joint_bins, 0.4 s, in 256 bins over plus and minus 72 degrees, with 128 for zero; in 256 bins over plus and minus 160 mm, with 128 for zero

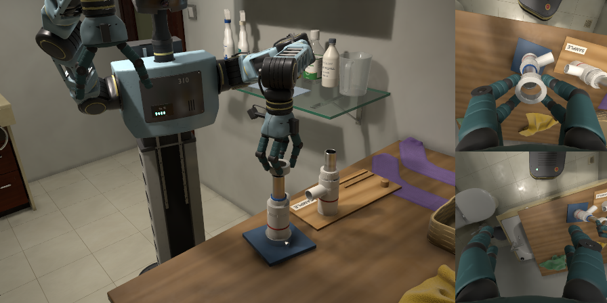R joints 143 14 -128 42 -41 116 111, 504 -200 467, 0 0 -100, 0 100 0, 112, tips 19 -66 131, 19 66 131, -19 66 131, -19 -66 131. L joints 114 24 -107 68 -67 92 156, 560 141 234, 0 0 -100, -41 91 0, 29, tips 19 22 130, 19 -23 131, -19 -23 131, -19 23 131. Torso joints 683. Base. Camera 1313 -256 680, -85 30 -43, 36 93 -6

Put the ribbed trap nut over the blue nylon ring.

128 128 128 128 128 128 128 255 128 128 128 128 128 128 128 128 128 128 128 128 128 128 128 128 128 128 128 33 128 128 128 128 128 128 128 128 128 128 128 128 128 128 128 128
